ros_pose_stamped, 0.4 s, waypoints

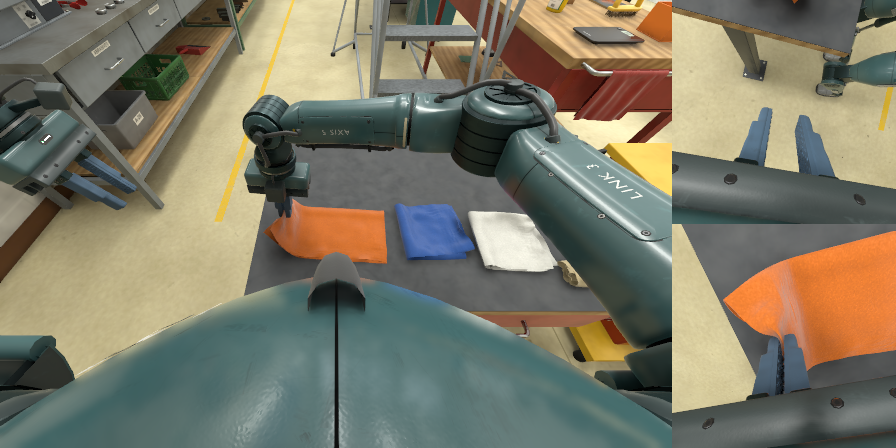R 441 111 874, -1 5 -100, -6 -100 -5, 4. L 383 358 990, 0 -42 -91, -100 -1 0, 26. Base. Head 0 54. Camera 102 0 1299, 58 0 -81, 0 -100 0
right_pose: {position: {x: 0.4413, y: 0.1108, z: 0.8739}, orientation: {x: -0.999, y: 0.030, z: 0.005, w: 0.025}}
right_gripper: {position: 0.0036}
left_pose: {position: {x: 0.3829, y: 0.3576, z: 0.9900}, orientation: {x: 0.693, y: -0.688, z: 0.152, w: 0.151}}
left_gripper: {position: 0.0256}
base: {forward: 0.0000, left: 0.0000, turn_left: 0.000}
head: {pan: 0.001, tilt: 0.950}

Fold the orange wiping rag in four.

right_pose: {position: {x: 0.4408, y: 0.0986, z: 0.8875}, orientation: {x: -0.998, y: 0.030, z: 0.007, w: 0.046}}
right_gripper: {position: 0.0000}
left_pose: {position: {x: 0.3830, y: 0.3575, z: 0.9899}, orientation: {x: 0.693, y: -0.688, z: 0.152, w: 0.151}}
base: {forward: 0.0000, left: 0.0001, turn_left: 0.000}
